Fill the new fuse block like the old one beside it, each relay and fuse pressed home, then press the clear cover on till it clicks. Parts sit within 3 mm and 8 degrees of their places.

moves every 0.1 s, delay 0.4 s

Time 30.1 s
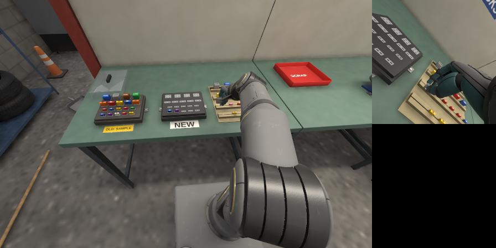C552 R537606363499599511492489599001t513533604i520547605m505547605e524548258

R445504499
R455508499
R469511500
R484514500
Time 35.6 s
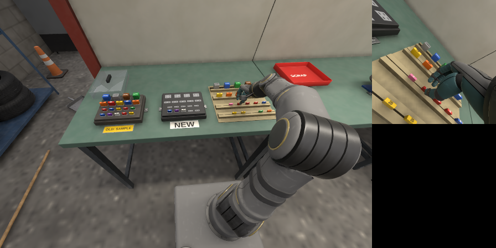C552 R566618377498599510493490599014t513526605i520553605m505553605e546549277

hold
Rt500505500i500495500m500495500
hold
Rt500505500i500495500m500495500
Rt500505500i500495500m500494500
Rt500505500i500495500m500495500
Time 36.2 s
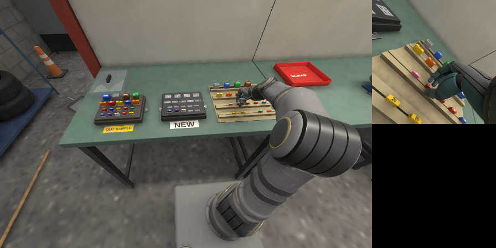C552 R566620379499599510492489599014t513526605i520553605m505552605e547549279

Rt500500499i500494500m500498500
R500500501t500505498i499498499m500498498
Rt501510496i499497498m500496497
Rt502515495i498496497m500494497
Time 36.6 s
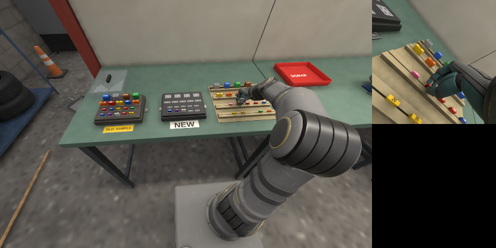C552 R566620379499599510492489599003t513531605i520547606m505546606e547549279

hold
R501497500t502515495i499495497m499493497
R500491500
R498482500
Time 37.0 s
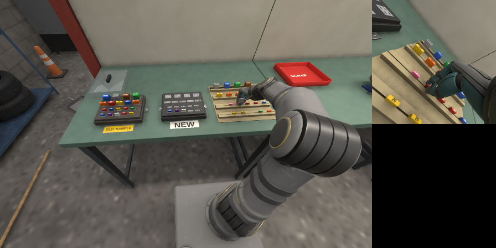C552 R566620379499599510492490599002t512531605i520544606m505545605e547549279

R494472499
R482468496
R465469491
R450476487
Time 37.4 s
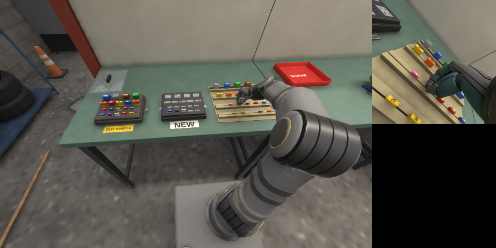C552 R566618377499599510493490599001t513533604i520546606m506546606e545548276

R440486485
R436494484
R434498483500500500500e465501475
R434500483
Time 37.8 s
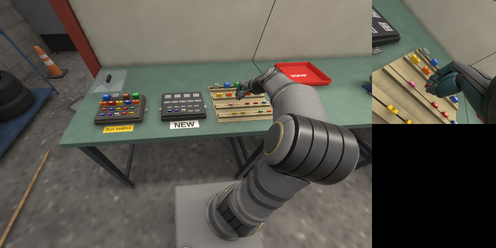C552 R560609375499599511493489599001t513533604i520546606m505546606e540547273

R435500483
R435501483
R436501484
R443504485
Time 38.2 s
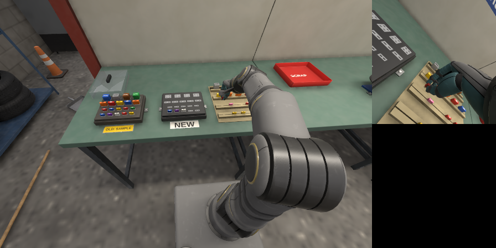C552 R537606371499599511492489599001t513533604i520546606m505546606e527547264

R454508488
R469512492
R483514496
R494512499
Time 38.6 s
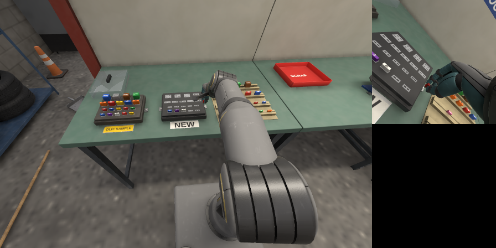C552 R518606366499599511492489599001t513533604i520546606m505546606e520548259

hold
hold
hold
hold
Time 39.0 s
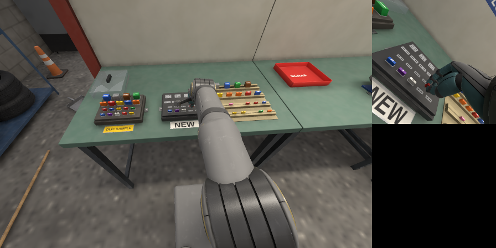C552 R505610363499599511492489599001t513533604i520546606m505546606e516550256

R500502500500500498500t502516494i498491496m499491496e493502498
R500504499501499496500t502517494
R500507499
R500508500
R501508500
